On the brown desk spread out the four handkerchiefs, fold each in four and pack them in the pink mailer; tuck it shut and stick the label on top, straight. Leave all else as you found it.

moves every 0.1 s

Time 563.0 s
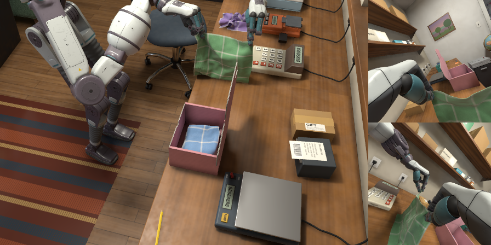C548 R513694534545585472571447454000t522550654i527567656m509556579e406719486 L562693521489584448496552585000t521452654i525434655m508444579e523645674

R494517477 L495517478e505509482
R494516479 L495515478
R494517479 L495516478
R494516478 L495517478
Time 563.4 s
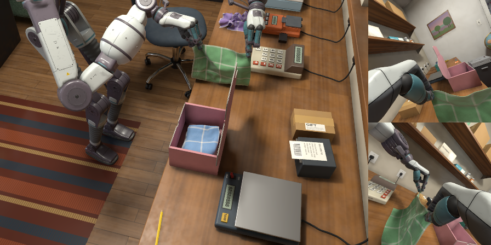C548 R511701525545585472571447454000t522550654i527567656m509556579e396719478 L560700511489584447496553585000t521452654i525434655m508444579e525649666

R495516478 L494517478
R494517478e477493481 L494517479
R494516477e477492480 L494516478
R494516477e477492482 L494516478
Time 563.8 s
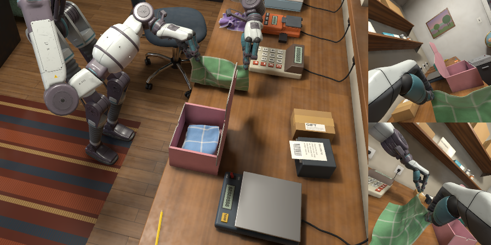C548 R508707515545585471571447454000t522550654i527567656m509556579e386716470 L557707502489584447496553585000t521452654i525434655m508444579e526654658

R494517478e478492484 L495517479
R496517483e481493488 L496517483
R497516488e485496493 L498517489
R498513494e490498497 L499513494
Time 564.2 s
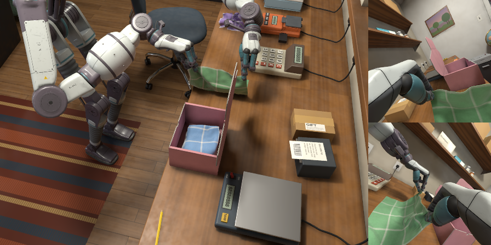C548 R507714508545585472571447454000t522550654i527567656m509556579e377714465 L555714496489584447496552585000t521452654i525434655m508444579e526658651

R499509498e495499498 L499509498
R500504499 L499503499
hold
hold
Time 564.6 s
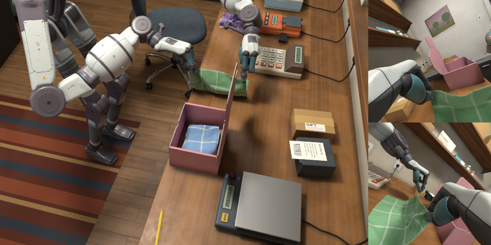C548 R507716508545585472571447454000t522550654i527567656m509556579e376713464 L555716495489584447496553585000t521452654i525434655m508444579e525660650

hold
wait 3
R500500502 L501501502
R501501504 L502502505
R502503507 L503505509
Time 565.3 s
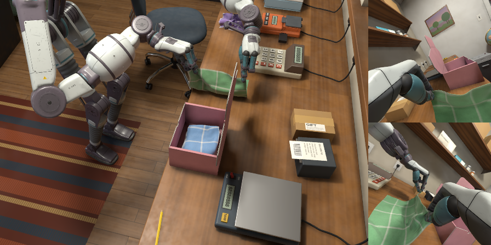C548 R507716509545585472571447454000t522550654i527567656m509556579e376714465 L556716497489584447496552585000t521452654i525434655m508444579e525660650

R502505511 L503506513e497503510
R503506515 L504507516499499500500e496504512
R504506517 L505507519
R504505518499500500500 L506507520
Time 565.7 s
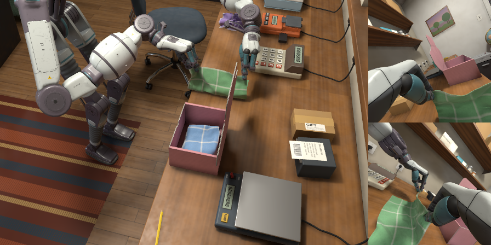C548 R508719515545585471571447454000t522550654i527567656m509556579e379717469 L558719504490584447495553585000t521452654i525434655m508444579e523662655

R504506519 L505507520
R505506518e510507514 L506507520
R505507518e510506513 L505508520
R505508516e508506513 L505509518
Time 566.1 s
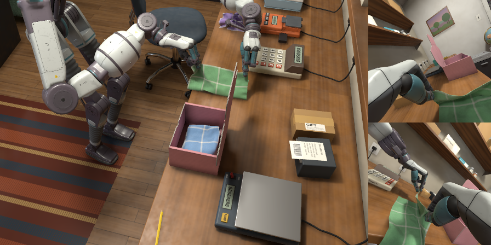C548 R510721523545585471571447454000t522550654i527567656m509556579e382720475 L560722512490584446495553584000t521452654i525434655m508444579e520665661

R504511516e505506513 L504512517
R503513514e503505512 L505514516
R503514513e502505511 L504516515
R503516512e501505510 L503517513
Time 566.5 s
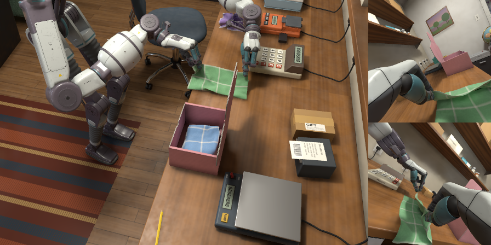C548 R512727529545585471571447454000t522550654i527567656m509556579e384722481 L562728518489584446495553584000t521452654i525434655m508444579e518668665

R502517511e500504509 L503517512
R502518509e499504508 L503518511
R502518508e499503507 L502520509
R502517506e499503505 L502518507
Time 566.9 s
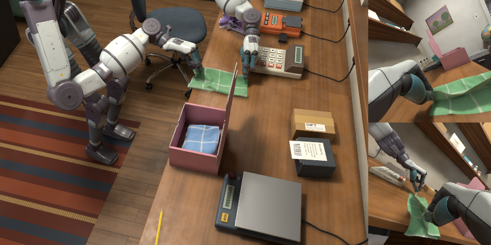C548 R513734533545585471571447454000t522550654i527567656m509556579e384724484 L563736523489584446495553584000t521452654i525434655m508444579e515673666

R501515504e498502504 L501515505
R500512503e498501503 L501512503
R500507502 L501507501
hold
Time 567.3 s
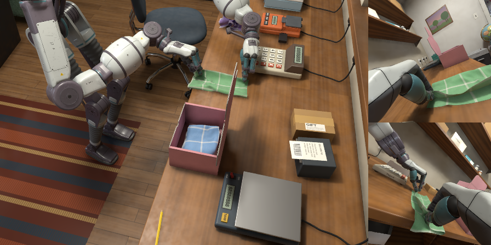C548 R513739534545585471571447454000t522550654i527567656m509556579e383725485 L563740524489584446495553584000t521452654i525434655m508444579e513675665

hold
hold
hold
R502500499 L500500498
R504499500t500514495i500485495m500499503 L500500497t502484495i503515495m500500503
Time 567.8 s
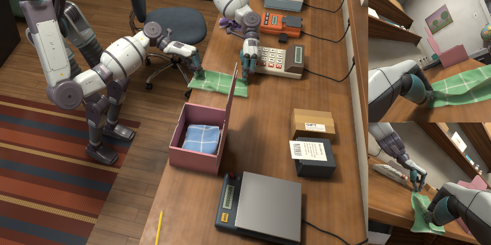C548 R514739533545585471571447454000t522550654i527567656m509556579e383725485 L563740523489584446495553584000t521452654i525434655m508444579e513676665

R505499503t499503498i498496498m500498509 L501499498t501494498i501504498m500500507
R504498507t500500499i499499499m500500510 L501499501t501497499i500500499m500501513
R503498509t501497499i500504499m500500508 L501498504t500501499i498494500m500501510
R501498510t501493500i499507499m500500506 L501499506t500504498i497486500m500500506
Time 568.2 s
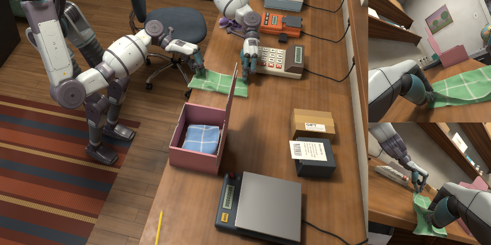C548 R515738536544585471571447454000t521547653i525569655m509555590e385725488 L564740524489584447495553584000t521454654i525434655m508446591e513675665

R500499510t501488500i498512499 L501499508t501508498i497482498m500500502
R500500510t500497500i499503500 L500499509t501498500i500498499
R499499510t500499500i500501501e504502505 L500499508t500498501i500503500
R498499510t500497500i500502500e504501505 L500498507t500500501i500503500
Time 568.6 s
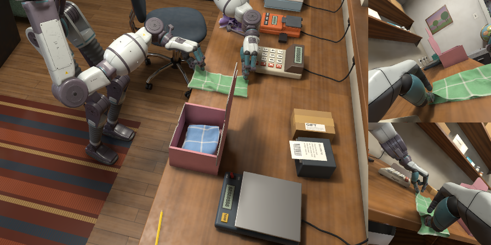C548 R515738541545585471571447454003t522541653i524575655m509554593e387726491 L564740528489584447495553584000t521455653i524427655m508446593e513675668

R498498509t500493500i499507500 L500498508t500506500i500496500
R498497508t500490500i499510500 L501496508t500509500i499492500
R497497509t500492500i499508500 L500497508t500511500i499490500
R497497509 L500496507t500509500i499491500
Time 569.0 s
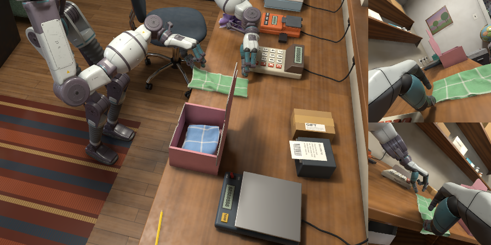C548 R514737544545585471571447454019t521531653i523585655m509554593e388727493 L564738531490584447495553584014t521466654i523418655m508446593e512674670

R497498507 L499497505e502494505
R498498505 L499498504e502495504
hold
Lt500501500
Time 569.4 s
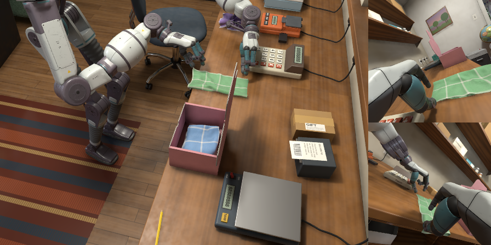C548 R514736546544585471571447454020t521530653i523586655m509554593e388728495 L564737532489584446495553584020t521470653i523414655m509446593e512672672

hold
hold
R498498502t500498500i499502500 L499496501501499500500t500501500
R495496504501498499500t500495500i499505500 L499491502501497500500t500505500i499496500
R490493506502496498500 L498482504501494500500t500506500i499494500
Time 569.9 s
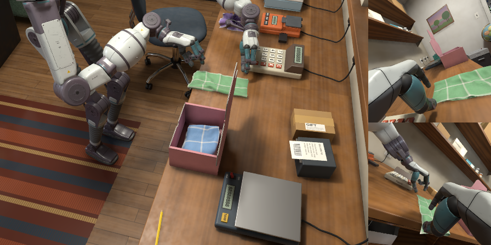C548 R512735547546585473572447455025t521527653i522590655m509554593e387728495 L564735533491584447492552585024t521473653i522411655m509446593e512671674

R487492506502494498500t500499500i500501500e489496486 L494478506502491501500
R488493502503492497500t500497500i500502500e488493479 L490476507502489501500
R492496495503491497500e485490471 L487480506501487501500
R493502482504489496500e479485460 L482486505499486501500
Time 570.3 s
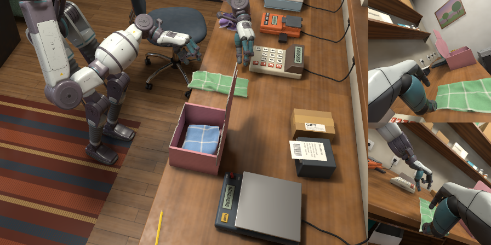C548 R508732548552583481574445462029t521524653i522592655m509554593e382725487 L560726536499585448477550583029t521476653i522408655m509446593e513659683

R494505469504489496500e473476448 L479487505497486500500
R492509460505488496500e468469442 L474491506497487501500
R492508458505488496500e468465444 L473492506497487501500
R493510464504489496500e472469454 L472498507497487501500
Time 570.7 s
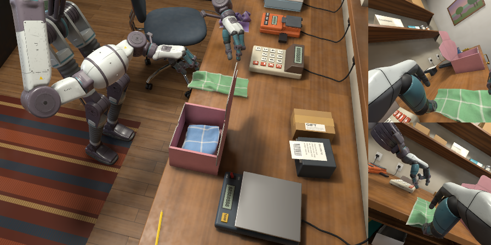C548 R505735532559581495576442471030t521523653i522592655m509554593e369714465 L549722538508583445461553575029t521476653i522408655m509446593e515645690

R496508472503491496500e478474467 L473500507496486502500
R498508480503493497500e483481478 L473502506496486502500
R498508485503495497500e487486485 L472503504497487503500
R498509487502496497500e489490490 L471505502497487503500
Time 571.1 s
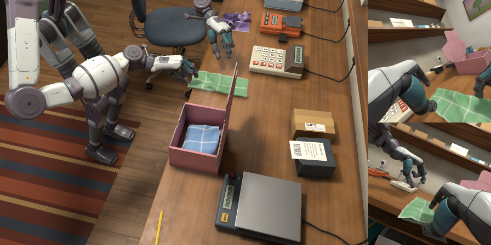C548 R504739525563578504576440476030t521523653i522592655m509554593e362705454 L538723541517581443444555562029t521476653i522408655m509446593e514644692

R499508487501496497500 L471506500497487503500
R500507491502496497500 L470508499496487502500
R501507494502496498500 L471508500496487502500
R501507498501497498500 L470511501496488501500
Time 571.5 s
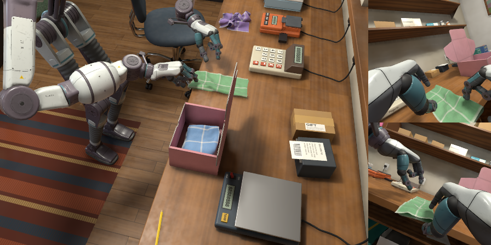C548 R504742521565575509575437480030t521523653i522592655m509554593e358702452 L526726541525578443432556547029t521476653i522408655m509446593e513651690

R501506499499499497500 L469514500496490499500
R501507500499500496500 L466519500496491499500
R502506500499500496500 L467521500496491499500e493535483
R502505500499500497500 L471524498496491499500e493536480
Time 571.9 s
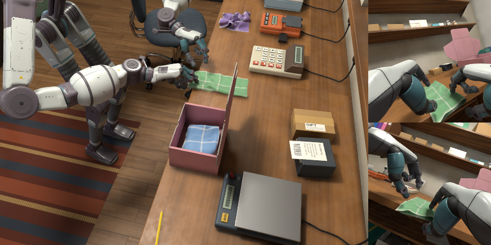C548 R505744521569572508572433481030t521523653i522592655m509554593e356705454 L513733542533574442427559534029t521476653i522408655m509446593e510665685

R502506500499500497500 L477526496496491498500e491537479
R503508499499500496500 L486527495496491496500e490536478
R503508499500500496500 L493526495497492493500
R503507499500500497500 L500525495497494492500
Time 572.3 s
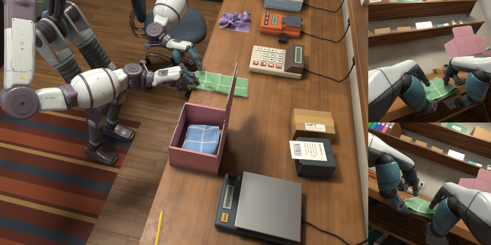C548 R506747521573568508568429481030t521523653i522592655m509554593e355707457 L508744540545569443428566522029t521476653i522408655m509446593e506680676

R503506500499500498500 L504522496498496492500
L505517498499498494500
R501502500500500499500 L503511499499499496500
L502505500
